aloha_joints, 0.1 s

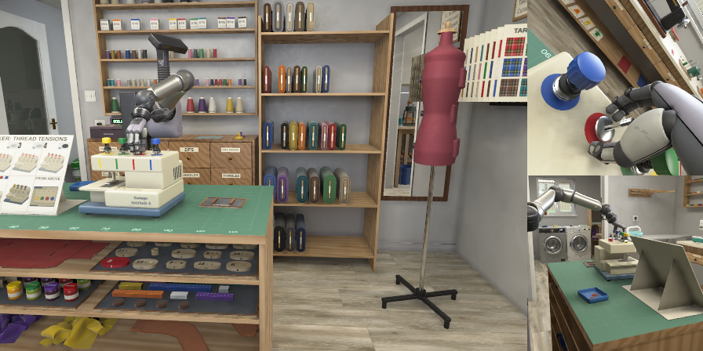R joints 126 30 -85 86 70 -36 -23, 196 -696 219, 0 0 -100, -8 -100 0, 38, tips 13 14 104, 20 65 105, 6 64 105, -8 34 56. Torso joints 792. Base. Camera 722 -1871 388, -7 98 -21, 100 8 0
[2.208, 0.519, -1.479, 1.503, 1.216, -0.620, -0.402, 0.47, 0.013, 0.014, 0.104, 0.020, 0.065, 0.105, 0.006, 0.064, 0.105, -0.008, 0.034, 0.056, 0.792, 0.000, 0.000, 0.000]

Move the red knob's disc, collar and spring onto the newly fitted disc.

[2.212, 0.514, -1.491, 1.501, 1.210, -0.632, -0.397, 0.48, 0.012, 0.014, 0.104, 0.020, 0.064, 0.105, 0.006, 0.064, 0.105, -0.008, 0.033, 0.056, 0.792, 0.000, 0.000, 0.000]
